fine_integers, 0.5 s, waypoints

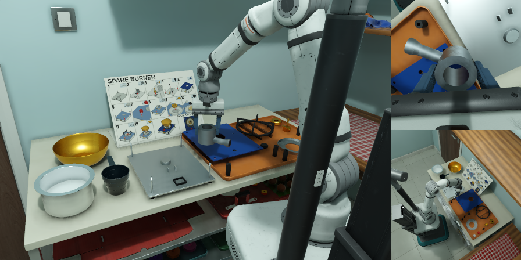R 467 201 141, -1 -1 -100, 20 98 -1, 66. Base. Camera -450 436 585, 89 -19 -42, -19 -98 3
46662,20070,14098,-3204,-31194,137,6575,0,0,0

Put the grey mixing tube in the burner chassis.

48925,29757,13454,-11063,-29390,118,5785,9,0,2
